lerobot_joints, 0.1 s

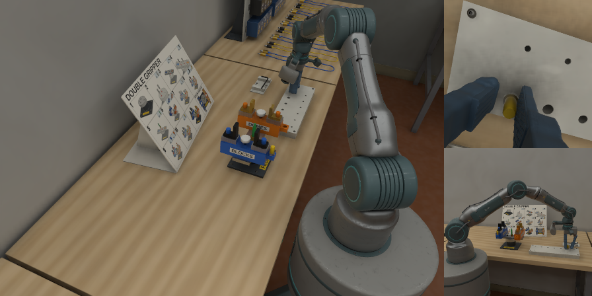R joints 49 53 68 0 59 -62, 486 -525 903, 0 0 -100, -23 97 0, 22. Torso joints 174. Base. Camera 11 661 1695, 42 -61 -67, -81 -59 3
{"j1.pos": 49.0, "j2.pos": 53.2, "j3.pos": 67.6, "j4.pos": -0.1, "j5.pos": 58.7, "j6.pos": -62.4, "grip.pos": 25, "t1.pos": 174.1, "forward.pos": 0.0, "left.pos": 0.0, "turn_left.pos": 0.0}

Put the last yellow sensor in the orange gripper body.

{"j1.pos": 49.0, "j2.pos": 53.3, "j3.pos": 67.4, "j4.pos": -0.1, "j5.pos": 58.9, "j6.pos": -62.4, "grip.pos": 0, "t1.pos": 174.0, "forward.pos": -0.1, "left.pos": -0.1, "turn_left.pos": 0.0}
